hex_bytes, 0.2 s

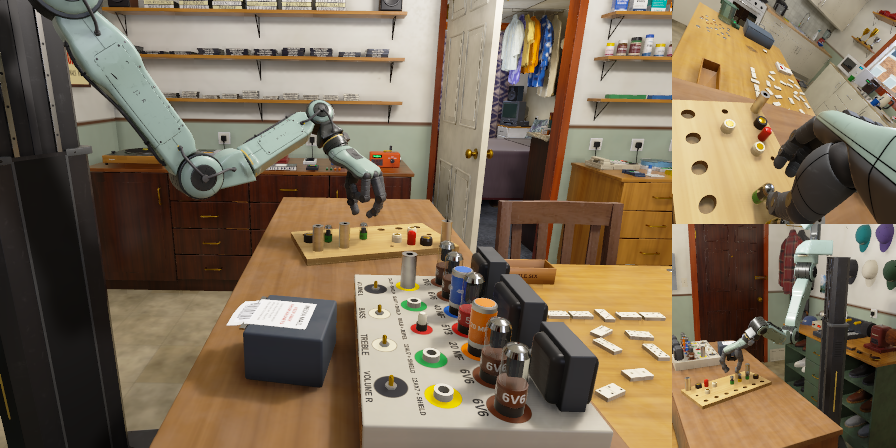R 76 290 1106, 5 100 -3, 79 -6 -61, 31, tips 19 31 149, 31 81 150, 8 81 150, -13 48 79. Base. Camera 388, 0 29 96, 100 -1 0

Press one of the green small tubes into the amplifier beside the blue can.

7F9804802800800800BB2800800800800800800800800800800800800800800800
